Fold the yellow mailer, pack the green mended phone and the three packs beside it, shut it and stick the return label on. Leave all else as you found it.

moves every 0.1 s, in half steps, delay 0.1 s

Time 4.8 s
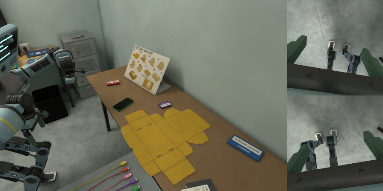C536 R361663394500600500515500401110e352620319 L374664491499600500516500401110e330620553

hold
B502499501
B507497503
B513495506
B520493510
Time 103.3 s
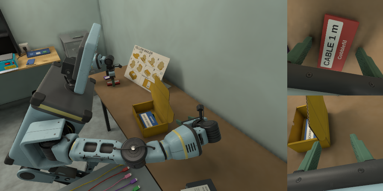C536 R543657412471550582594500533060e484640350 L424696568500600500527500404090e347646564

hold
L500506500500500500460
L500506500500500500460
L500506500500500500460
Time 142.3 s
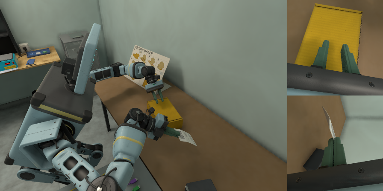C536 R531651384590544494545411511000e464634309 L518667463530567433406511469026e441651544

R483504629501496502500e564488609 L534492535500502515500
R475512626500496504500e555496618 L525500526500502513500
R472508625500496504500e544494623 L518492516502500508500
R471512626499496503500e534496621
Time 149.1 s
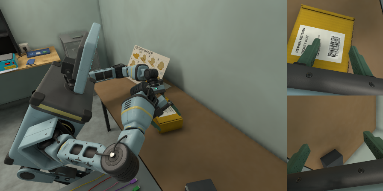C536 R523648398560579492578443524110e474620329 L515668453521571433405500470067e447649537

L466448564500500500536
L466448564e463474544
Re497494499 L467452562
L471458556
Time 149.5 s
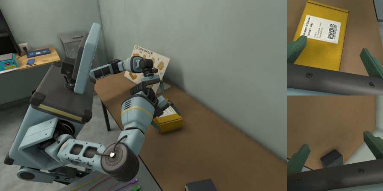C536 R523648398560579492578443524110e475620329 L508657467522571433405501470110e439645547

L481468540
L487480524
L494492511
hold
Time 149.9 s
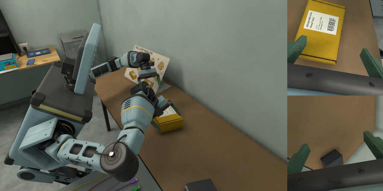C536 R524648398560579492578443524110e474619329 L504651475522571433405500470110e434643552

hold
hold
hold
hold
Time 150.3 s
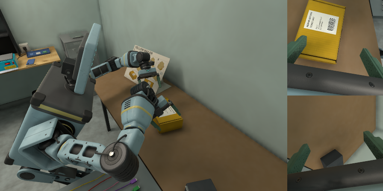C536 R524648398560579492578443524110e474619329 L504650475522571433405500470110e434643552

hold
hold
hold
hold
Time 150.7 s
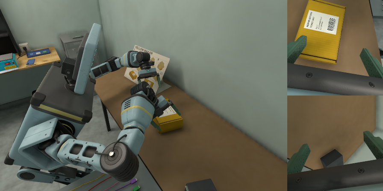C536 R524648398560579492578443524110e474619329 L504650475522571433405500470110e434643552

done
